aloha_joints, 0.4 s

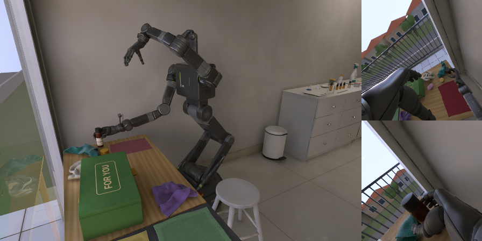R joints 30 -13 22 55 -37 0 97, 694 -212 783, 86 44 -26, 46 -89 0, 59, tips 15 12 125, 21 86 126, 4 86 125, -12 84 122, -28 85 109. L joints 131 2 -82 78 -90 98 -104, 429 -85 1279, 0 0 -100, -100 0 0, 96, tips 15 12 123, 21 -106 124, 4 -106 125, -13 -107 122, -28 -104 102. Torso joints 297. Base. Camera 1000 1274 1419, -53 -77 -35, -82 57 -1
[2.288, 0.041, -1.435, 1.363, -1.568, 1.712, -1.816, 1.00, 0.015, 0.012, 0.123, 0.021, -0.106, 0.124, 0.004, -0.106, 0.125, -0.013, -0.107, 0.122, -0.028, -0.104, 0.102, 0.518, -0.219, 0.390, 0.964, -0.653, -0.004, 1.690, 0.62, 0.015, 0.012, 0.125, 0.021, 0.086, 0.126, 0.004, 0.086, 0.125, -0.012, 0.084, 0.122, -0.028, 0.085, 0.109, 0.297, 0.000, 0.000, 0.000]

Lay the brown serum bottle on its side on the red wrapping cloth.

[2.287, 0.041, -1.435, 1.362, -1.568, 1.712, -1.816, 1.00, 0.015, 0.012, 0.123, 0.021, -0.106, 0.124, 0.004, -0.106, 0.125, -0.013, -0.107, 0.122, -0.028, -0.104, 0.102, 0.518, -0.219, 0.390, 0.965, -0.652, -0.004, 1.690, 0.50, 0.015, 0.016, 0.125, 0.021, 0.079, 0.126, 0.004, 0.078, 0.125, -0.012, 0.076, 0.122, -0.028, 0.075, 0.109, 0.297, 0.000, 0.000, 0.000]
